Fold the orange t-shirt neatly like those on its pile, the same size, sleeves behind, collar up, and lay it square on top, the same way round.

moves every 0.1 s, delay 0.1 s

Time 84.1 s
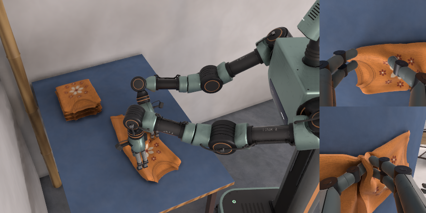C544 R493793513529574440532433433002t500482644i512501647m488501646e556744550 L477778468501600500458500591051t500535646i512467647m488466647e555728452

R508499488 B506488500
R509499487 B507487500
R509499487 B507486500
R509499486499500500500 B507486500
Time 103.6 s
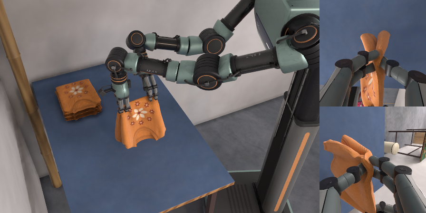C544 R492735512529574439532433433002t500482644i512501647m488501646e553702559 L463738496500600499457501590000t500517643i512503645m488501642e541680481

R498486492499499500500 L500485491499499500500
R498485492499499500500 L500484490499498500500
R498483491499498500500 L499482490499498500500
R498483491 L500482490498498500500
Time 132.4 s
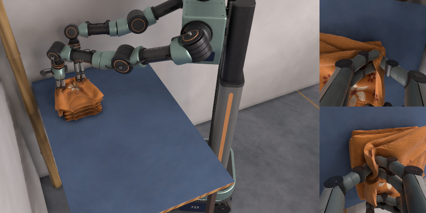C544 R399778595508592462543463418002t500492643i512511645m488511645e473720631 L376779581482597517460477589000t500517643i512503645m488501642e464718551

R508497503
R508497503
R507498503
R506498502
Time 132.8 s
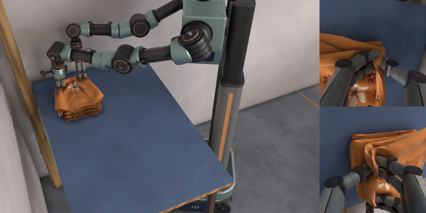C544 R401777596508592462543463418002t500492643i512511645m488511645e476725630 L376779581482597517460477589000t500517643i512503645m488501642e464718551

R504499501
R503499501
R502499501
hold
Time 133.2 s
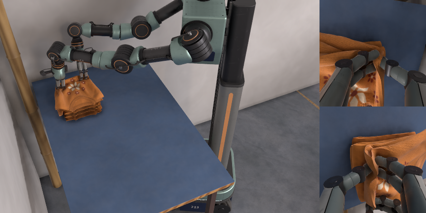C544 R402777596508592462543463418002t500492643i512511645m488511645e477727630 L376779581482597517460477589000t500517643i512503645m488501642e464718551

hold
Rt500519489i500484493m500483493
Rt500505497i500496498m500496498
Rt500488502i500510501m500510501
Rt500481503i500515502m500515502
Rt500480503i500516502m500516502
Rt500488501i500509501m500509501
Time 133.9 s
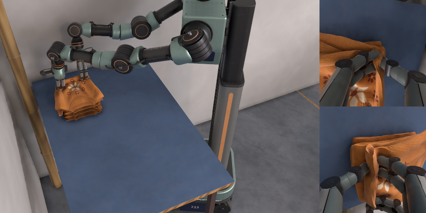C544 R402777596508592462543463418025t500479645i512521646m488521646e477727630 L376779581482597517460477589000t500517643i512503645m488501642e464718551

Rt500496500i500503500m500503500
Rt500501500
hold
hold
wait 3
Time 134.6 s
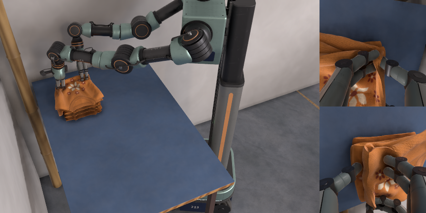C544 R402777596508592462543463418036t500473646i512526646m488526647e477727630 L376779581482597517460477589000t500517643i512503645m488501642e464718551

hold
hold
R501499499
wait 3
R502495501
R502491501
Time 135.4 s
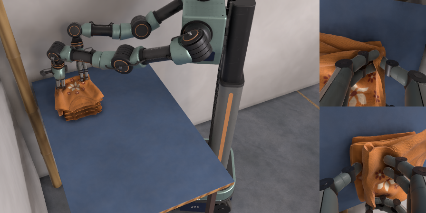C544 R402777596508592462543463418036t500473646i512526646m488526647e477726630 L376779581482597517460477589000t500517643i512503645m488501642e464718551

R501490500
R499491499
R496493498
R494496497
